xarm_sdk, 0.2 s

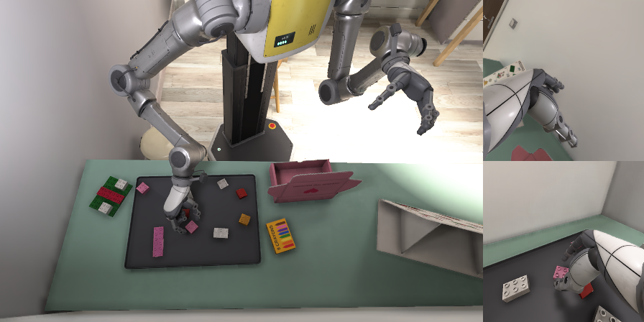R 426 -532 48, 53 15 -84, 28 -96 0, 27, tips 14 21 134, 16 80 136, 6 47 80, -11 43 71. L 525 15 440, 47 -86 -20, -88 -46 -10, 104, tips 9 10 133, 25 -112 135, 6 -113 135, -11 -113 131. Base. Camera 677 -520 943, -38 25 -89, 47 88 5
right.set_servo_cartesian([426.3, -531.6, 47.8, 180.0, -33.2, 16.4])
right.set_gripper_position(218)
right.move_thumb(13.7, 20.8, 134.2)
right.move_index(16.4, 80.4, 135.6)
right.move_middle(6.4, 46.8, 79.9)
right.move_ring(-11.0, 43.5, 71.0)
left.set_servo_cartesian([524.8, 15.0, 440.3, -154.4, -77.1, -87.7])
left.set_gripper_position(850)
left.move_thumb(8.8, 9.9, 133.1)
left.move_index(24.9, -112.5, 134.8)
left.move_middle(6.5, -112.5, 135.3)
left.move_ring(-11.4, -113.3, 131.3)
base.move(0.0, 0.0, 0.0)

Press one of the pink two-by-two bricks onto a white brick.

right.set_servo_cartesian([427.0, -531.9, 31.2, 179.9, -33.4, 16.9])
right.set_gripper_position(170)
right.move_thumb(14.7, 25.3, 134.1)
right.move_index(16.4, 74.7, 135.6)
right.move_middle(6.2, 47.1, 79.5)
right.move_ring(-11.0, 43.5, 71.1)
left.set_servo_cartesian([524.8, 14.9, 440.4, -154.1, -77.2, -88.0])
base.move(0.0, -0.2, 0.0)
